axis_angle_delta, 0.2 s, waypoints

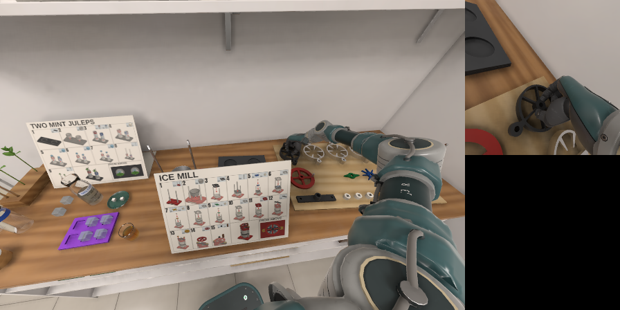R 553 -554 38, -1 5 -100, 98 18 0, 8, tips 14 32 124, 16 64 125, 7 45 63, -10 41 57, -22 41 52. Base. Head -23 46. Camera 128 -38 630, 64 -27 -72, -39 -92 0

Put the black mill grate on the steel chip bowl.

position: 0.0 0.0 1.9; rotation: 0.59 -0.69 -0.43 0.1; gripper: 0.0; thumb: 0.5 3.2 -1.5; index: 0.5 -3.2 -1.5; middle: 0.0 0.0 0.0; ring: -0.1 0.1 -0.1; little: 0.0 0.1 -0.1
base: -0.1 -0.1 0.0
head: 0.2 0.0
